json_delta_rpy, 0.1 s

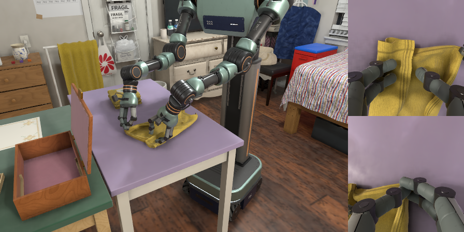R 692 -95 41, 44 27 -86, 8 -96 -26, 0, tips 0 -2 142, 12 -1 143, -12 7 146. L 649 35 31, 19 -48 -86, 8 -86 50, 27, tips 0 23 146, 12 -21 147, -12 -21 147. Base. Camera 1228 676 563, -65 -60 -46, -67 74 -3

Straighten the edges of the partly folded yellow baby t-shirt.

{"right": {"position": {"x": 0.0, "y": 1.9, "z": 1.7}, "rotation": {"roll": 0.0, "pitch": 0.5, "yaw": 0.0}}, "left": {"grip": 0.22}}
